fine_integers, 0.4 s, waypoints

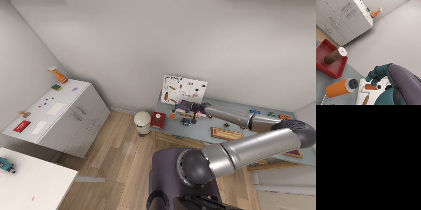R 492 -52 225, 35 -2 -94, 44 89 14, 70, tips 15 5 124, 24 89 125, 6 89 125, -10 40 65, -21 38 59. Camera 15 151 961, 58 -1 -81, -2 -100 0
49211,-5155,22470,6698,27021,894,6959,1487,456,12422,2390,8923,12524,629,8907,12542,-1007,4040,6510,-2133,3843,5854

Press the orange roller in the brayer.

46546,-9139,25151,4578,24914,1331,6985,1488,454,12417,2400,8954,12548,621,8866,12543,-1007,4037,6632,-2096,3848,5863
